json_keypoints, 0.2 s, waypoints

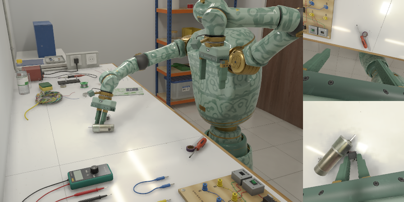R 711 -6 16, 34 25 -91, 59 -80 1, 18. L 393 415 303, 1 0 -100, 0 -100 0, 110. Camera 955 1247 592, -35 -87 -35, -93 38 -1
{"right": {"points": [669.5, -35.6, 125.1, 699.4, 9.2, 16.2, 721.8, -21.1, 16.4]}, "left": {"points": [392.1, 414.8, 422.8, 392.9, 349.5, 303.0, 392.7, 479.5, 302.7]}}

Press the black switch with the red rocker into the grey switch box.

{"right": {"points": [663.8, -38.0, 153.6, 695.8, 5.6, 45.3, 715.0, -19.9, 45.4]}, "left": {"points": [401.3, 404.8, 413.3, 405.0, 351.5, 296.6, 408.3, 442.4, 290.8]}}
